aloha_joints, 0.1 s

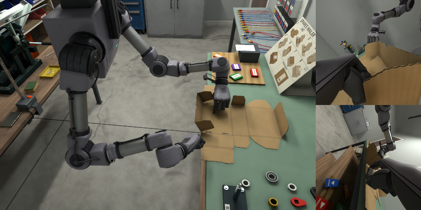R joints -12 23 118 67 -53 -89, 454 -224 850, 65 13 -75, 15 94 30, 0, tips 33 77 95, 26 110 121, 5 40 64, -11 37 59, -27 36 54. L joints 34 -10 66 48 -97 -77, 542 11 853, -8 -32 -95, 3 95 -32, 0, tips 21 -44 81, 20 -46 124, 5 -44 74, -11 -40 66, -27 -38 60. Torso joints 468. Base. Camera 367 -829 1660, -10 73 -67, 99 9 -5
[0.594, -0.174, 1.158, 0.838, -1.697, -1.347, 0.00, 0.021, -0.044, 0.081, 0.020, -0.046, 0.124, 0.005, -0.044, 0.074, -0.011, -0.040, 0.066, -0.027, -0.038, 0.060, -0.215, 0.399, 2.052, 1.166, -0.923, -1.550, 0.00, 0.033, 0.077, 0.095, 0.026, 0.110, 0.121, 0.005, 0.040, 0.064, -0.011, 0.037, 0.059, -0.027, 0.036, 0.054, 0.468, 0.000, 0.000, 0.000]

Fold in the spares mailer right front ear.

[0.588, -0.176, 1.141, 0.824, -1.679, -1.364, 0.00, 0.021, -0.044, 0.081, 0.020, -0.049, 0.125, 0.005, -0.044, 0.074, -0.011, -0.040, 0.066, -0.027, -0.038, 0.060, -0.368, 0.384, 2.086, 1.203, -0.663, -1.702, 0.00, 0.033, 0.078, 0.095, 0.026, 0.109, 0.121, 0.005, 0.040, 0.064, -0.011, 0.038, 0.059, -0.027, 0.036, 0.055, 0.467, 0.000, 0.000, 0.000]
